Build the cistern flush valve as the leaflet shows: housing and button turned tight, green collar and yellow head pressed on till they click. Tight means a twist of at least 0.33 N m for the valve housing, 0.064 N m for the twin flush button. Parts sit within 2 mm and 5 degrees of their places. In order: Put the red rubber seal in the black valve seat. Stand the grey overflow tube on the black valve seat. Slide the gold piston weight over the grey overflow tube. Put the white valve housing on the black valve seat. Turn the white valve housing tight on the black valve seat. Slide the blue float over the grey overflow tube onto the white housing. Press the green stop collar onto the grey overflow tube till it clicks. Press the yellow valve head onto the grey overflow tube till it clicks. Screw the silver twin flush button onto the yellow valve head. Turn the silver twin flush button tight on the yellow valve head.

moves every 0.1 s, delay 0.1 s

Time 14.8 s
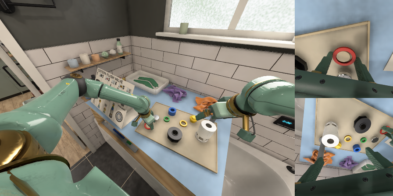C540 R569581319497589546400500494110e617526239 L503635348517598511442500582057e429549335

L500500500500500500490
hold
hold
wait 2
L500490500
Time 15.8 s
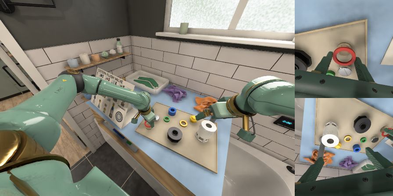C540 R569581319497589546400500494110e617526239 L504628348517598512442500582057e428545335

L532483485
L540485481
L543488479
L545491479
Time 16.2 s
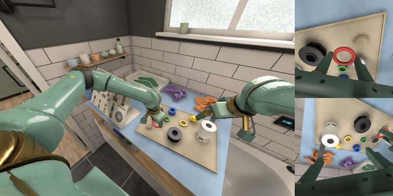C540 R569581319497589546400500494110e617526239 L517621341516598512442500582057e438542337

L545495480500501499500
L540500481
L535504483500500499500
L524508489
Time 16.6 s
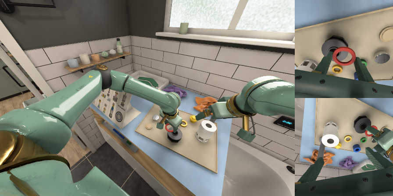C540 R569581319497589546400500494110e617526239 L536620333517598512443500582057e456542337

L513511494
L504508497
hold
hold
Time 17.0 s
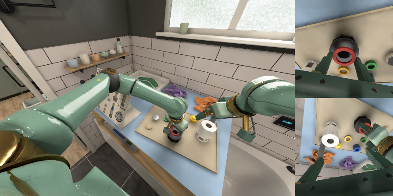C540 R569581319497589546400500494110e617526239 L541624331517598512442500582057e464545336

hold
L500504499
L501508499
L501509499
L500506500
